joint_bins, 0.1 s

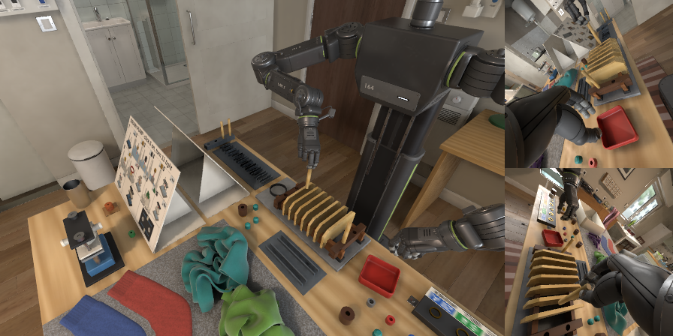R joints 65 44 -83 126 48 -58 37, 396 -26 213, 4 5 -100, 63 78 6, 3, tips 12 31 104, 20 47 105, 5 46 105, -8 36 47, -19 35 42. L joints 85 78 -115 106 115 -34 -55, 404 309 143, 0 -1 -100, -47 88 -1, 25, tips 13 -21 105, 20 -57 106, 6 -58 105, -9 -34 55, -18 -32 50. Torso joints 816. Base. Camera 917 368 734, -46 -61 -65, -79 61 -2

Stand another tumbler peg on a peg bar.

129 112 128 121 125 123 132 0 128 128 128 128 128 128 128 128 128 128 128 128 128 128 128 128 128 128 128 128 128 128 78 128 128 128 128 128 128 128 128 128 128 128 128 128 128 128 128 128 128 128
